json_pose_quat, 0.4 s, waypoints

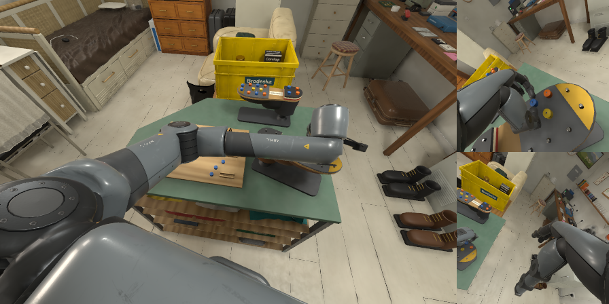R 505 -335 1282, 0 0 -100, 100 0 0, 96, tips 17 -13 122, 29 106 123, 6 107 125, -18 107 121. L 581 -110 896, 1 0 -100, -99 14 0, 9, tips 17 -27 108, 25 -61 109, 6 -44 65, -13 -42 58. Base. Head 21 53. Camera 120 27 1367, 57 22 -79, 36 -93 0
{"right": {"position": [0.505, -0.335, 1.282], "rotation": [0.000, -0.707, -0.707, 0.000], "gripper": 0.096, "thumb": [0.017, -0.013, 0.122], "index": [0.029, 0.106, 0.123], "middle": [0.006, 0.107, 0.125], "ring": [-0.018, 0.107, 0.121]}, "left": {"position": [0.581, -0.110, 0.896], "rotation": [0.003, -0.657, 0.754, -0.001], "gripper": 0.009, "thumb": [0.017, -0.027, 0.108], "index": [0.025, -0.061, 0.109], "middle": [0.006, -0.044, 0.065], "ring": [-0.013, -0.042, 0.058]}, "base": [0.000, 0.000, 0.000], "head": [0.369, 0.918]}

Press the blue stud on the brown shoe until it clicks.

{"left": {"position": [0.580, -0.111, 0.908], "gripper": 0.008, "thumb": [0.017, -0.029, 0.108], "index": [0.025, -0.063, 0.109], "middle": [0.006, -0.043, 0.074], "ring": [-0.013, -0.040, 0.065]}}
